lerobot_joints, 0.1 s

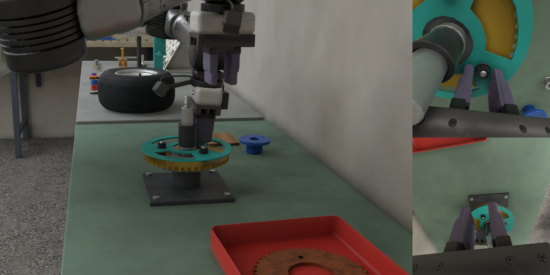R joints 83 58 -71 105 90 -104 -58, 504 -334 271, 0 0 -100, -97 -23 0, 23. L joints 83 3 -97 81 88 -82 -94, 490 -90 109, -7 -1 -100, -12 99 0, 24. Torso joints 371. Base. Camera 419 -1238 418, 7 96 -27, 100 -6 3
{"right_j1.pos": 83.4, "right_j2.pos": 58.4, "right_j3.pos": -70.5, "right_j4.pos": 104.7, "right_j5.pos": 89.9, "right_j6.pos": -104.4, "right_j7.pos": -57.9, "right_grip.pos": 24, "left_j1.pos": 83.2, "left_j2.pos": 2.8, "left_j3.pos": -97.0, "left_j4.pos": 81.3, "left_j5.pos": 88.5, "left_j6.pos": -82.1, "left_j7.pos": -94.1, "left_grip.pos": 26, "t1.pos": 371.4, "forward.pos": 0.0, "left.pos": 0.0, "turn_left.pos": 0.0}

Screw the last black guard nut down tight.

{"right_j1.pos": 83.4, "right_j2.pos": 58.4, "right_j3.pos": -70.5, "right_j4.pos": 104.7, "right_j5.pos": 89.9, "right_j6.pos": -104.4, "right_j7.pos": -57.9, "right_grip.pos": 24, "left_j1.pos": 83.1, "left_j2.pos": 2.8, "left_j3.pos": -96.9, "left_j4.pos": 81.3, "left_j5.pos": 88.4, "left_j6.pos": -82.1, "left_j7.pos": -92.2, "left_grip.pos": 31, "t1.pos": 371.4, "forward.pos": 0.0, "left.pos": 0.2, "turn_left.pos": 0.0}
